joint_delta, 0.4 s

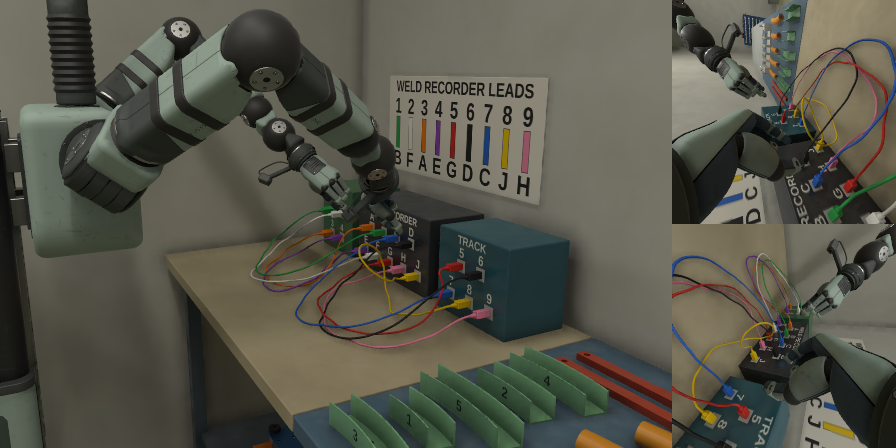R joints 142 45 21 111 0 -13 -120, 547 -191 191, 59 1 -81, 5 100 5, 14, tips 13 21 104, 13 58 105, 5 37 62, -8 34 55. L joints 137 13 25 109 -12 2 -96, 544 15 187, 58 -5 -82, 0 100 -6, 13, tips 13 -21 104, 13 -57 106, 6 -36 62, -8 -34 55. Torso joints 763. Base. Camera -25 -1122 466, 43 87 -24, 90 -44 0

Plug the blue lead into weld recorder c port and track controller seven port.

R502499501501501500502499t500500500i500500500m500500500r500500500 L503500500505501503501499t500500500i500500500m499501500r500500500 B500500500
